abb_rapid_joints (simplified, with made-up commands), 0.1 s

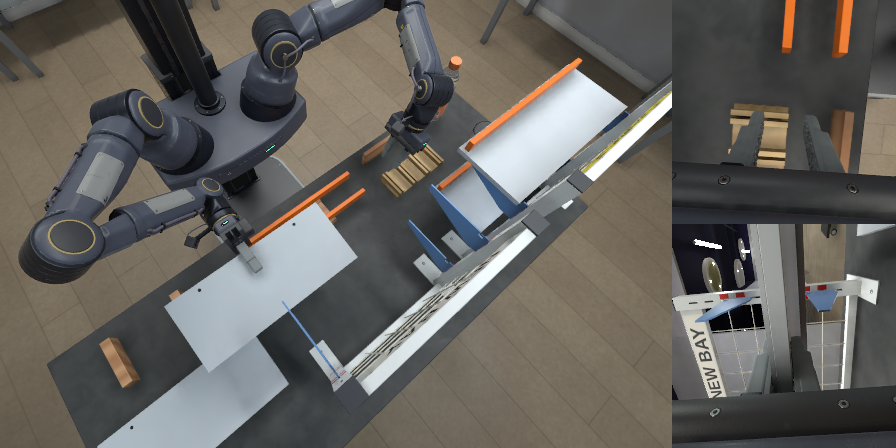R joints 30 64 26 139 -15 -104 42, 478 -173 187, 100 -2 -1, -1 0 -100, 12. L joints -110 -59 -102 101 119 -74 -67, 433 300 124, 0 -34 -94, -100 1 0, 36. Torso joints 511. Base. Camera 713 -170 912, -26 26 -93, 64 77 4
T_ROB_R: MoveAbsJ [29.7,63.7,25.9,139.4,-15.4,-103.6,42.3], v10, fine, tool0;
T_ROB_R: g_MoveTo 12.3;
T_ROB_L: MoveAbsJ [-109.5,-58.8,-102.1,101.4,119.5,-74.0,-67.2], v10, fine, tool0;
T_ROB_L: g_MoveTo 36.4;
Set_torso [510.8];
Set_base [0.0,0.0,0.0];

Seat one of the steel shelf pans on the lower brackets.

T_ROB_R: MoveAbsJ [21.6,70.3,31.2,134.3,-9.0,-106.9,38.1], v400, fine, tool0;
T_ROB_R: g_MoveTo 0.0;
